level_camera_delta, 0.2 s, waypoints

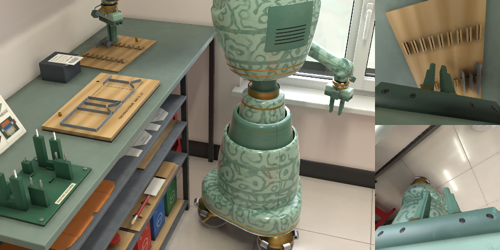R 640 1103 1912, -1 100 0, 78 1 -62, 30. L -326 769 1965, 0 100 0, -66 0 75, 12. Base. Camera 1652, -1 52 85, 100 2 0

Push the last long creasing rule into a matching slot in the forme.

L493502542500481500500 B500500500
